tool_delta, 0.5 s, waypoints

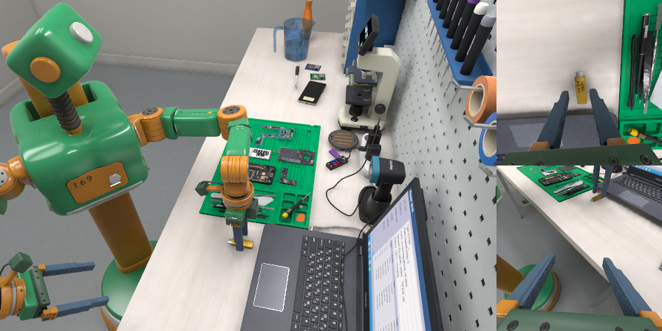R -339 682 349, 65 60 46, 56 4 -83, 80. L -36 724 479, 2 100 -4, 22 4 98, 34. Camera 1514, -2 70 71, 100 3 0

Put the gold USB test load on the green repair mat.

R500500500500500500500 L497505520498504500500
